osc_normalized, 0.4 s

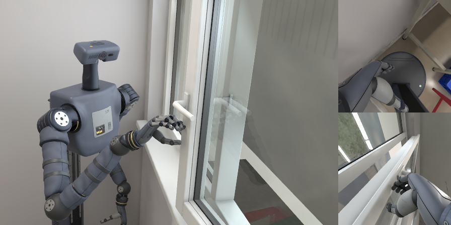R 611 -203 1485, 99 8 -9, 8 11 99, 36, tips 15 21 124, 21 72 125, 4 72 125, -12 73 122, -28 75 109. L 87 98 690, -42 -62 -66, -68 -26 68, 96, tips 15 12 123, 21 -106 124, 4 -106 125, -13 -107 122, -28 -105 102. Camera 1134 -1166 1964, -47 81 -35, 85 53 6

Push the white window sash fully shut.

[0.253, 0.321, 0.009, -0.120, 0.142, 0.069, 0.25, 0.000, 0.000, 0.000, 0.000, 0.000, 0.000, 0.000, 0.000, 0.000, 0.000, 0.000, 0.000, 0.000, 0.000, 0.000, 0.000, 0.000, 0.000, 0.000, 0.000, -0.001, -1.00, 0.000, 0.000, 0.000, 0.000, 0.000, 0.000, 0.000, 0.000, 0.000, 0.000, 0.000, 0.000, 0.000, 0.000, 0.000]
